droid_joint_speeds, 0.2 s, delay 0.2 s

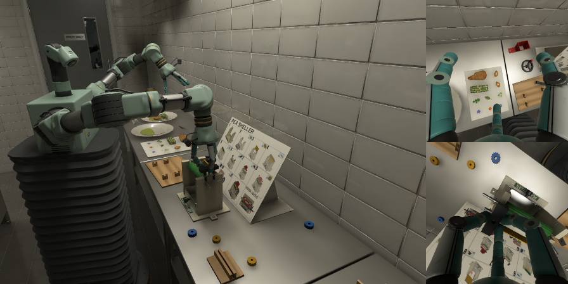R joints 117 43 -118 74 -110 105 68, 582 -379 193, 6 -11 -99, -25 96 -12, 17, tips 0 -22 147, 10 9 144, -9 9 144. L joints 135 62 -106 107 -110 93 -34, 526 329 347, 56 -11 -82, 49 -76 44, 142, tips 0 82 147, 71 -41 147, -71 -41 147. Torso joints 392. Base. Camera 470 -1217 618, 14 92 -37, 99 -16 -2

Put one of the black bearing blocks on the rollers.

[-0.06, 0.02, 0.02, 0.04, -0.01, -0.06, 0.06, 0.99, 0.000, 0.000, 0.000, 0.000, 0.000, 0.000, 0.000, 0.000, 0.000, 0.00, 0.00, 0.00, 0.00, 0.00, 0.00, 0.00, 0.00, 0.000, 0.000, 0.000, 0.000, 0.000, 0.000, 0.000, 0.000, 0.000, 0.000, 0.000, 0.000, 0.00]
